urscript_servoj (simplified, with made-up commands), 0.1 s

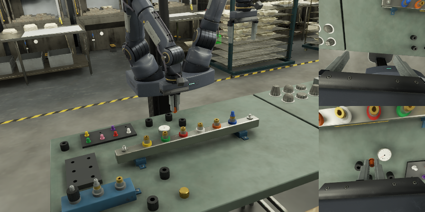R joints -16 39 -11 101 -19 44 21, 469 -163 955, -1 -1 -100, 0 -100 1, 12. L joints -12 7 4 97 -20 82 19, 395 207 1185, 0 0 -100, 0 -100 0, 110. Torso joints 585. Base. Camera 1429 -552 1437, -86 29 -41, 34 94 -7
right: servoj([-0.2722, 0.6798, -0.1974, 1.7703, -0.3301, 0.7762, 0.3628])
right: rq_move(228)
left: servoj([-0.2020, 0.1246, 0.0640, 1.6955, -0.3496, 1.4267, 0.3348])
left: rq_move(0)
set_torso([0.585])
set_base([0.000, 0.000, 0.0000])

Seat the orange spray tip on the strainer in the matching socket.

right: servoj([-0.3278, 0.7793, -0.1698, 1.5920, -0.2980, 0.8739, 0.4063])
right: rq_move(239)
set_base([0.000, 0.000, 0.0001])
